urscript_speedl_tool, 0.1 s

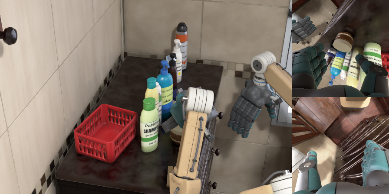R 440 1130 1634, 0 100 0, -86 0 -52, 156, tips 0 -96 181, 43 93 184, 14 93 184, -14 93 184, -43 93 184. L 124 926 1360, -8 69 72, -85 33 -42, 102, tips 0 65 180, 43 -62 184, 14 -62 184, -14 -62 184, -43 -62 184. Camera 2237, 0 53 85, 100 1 0

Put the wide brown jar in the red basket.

speedl(in_tool([0.000, 0.000, 0.000, 0.00, 0.00, 0.00]), a=5) # right
rq_move(0) # right
set_thumb([0.000, 0.000, 0.000]) # right
set_index([0.000, 0.000, 0.000]) # right
set_middle([0.000, 0.000, 0.000]) # right
set_ring([0.000, 0.000, 0.000]) # right
set_little([0.000, 0.000, 0.000]) # right
speedl(in_tool([0.027, 0.029, 0.049, -0.13, 0.06, -0.04]), a=5) # left
rq_move(88) # left
set_thumb([0.000, 0.000, 0.000]) # left
set_index([0.000, 0.000, 0.000]) # left
set_middle([0.000, 0.000, 0.000]) # left
set_ring([0.000, 0.000, 0.000]) # left
set_little([0.000, 0.000, 0.000]) # left
